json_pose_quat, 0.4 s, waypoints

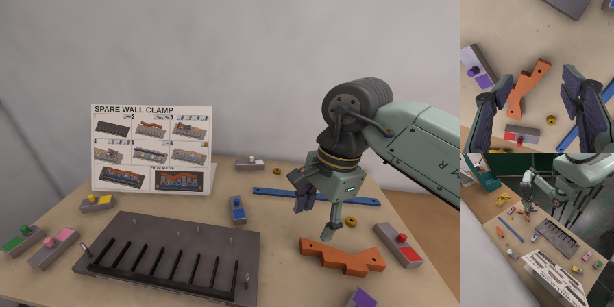R 552 -57 144, 0 0 -100, 82 58 0, 64. Base. Camera 241 28 479, 80 27 -54, 32 -95 0
{"arm": {"position": [0.552, -0.057, 0.144], "rotation": [0.001, -0.461, -0.888, 0.000], "gripper": 0.064}, "base": [0.000, 0.000, 0.000]}

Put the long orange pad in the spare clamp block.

{"arm": {"position": [0.564, -0.166, 0.074], "rotation": [-0.001, -0.629, -0.777, 0.002]}}
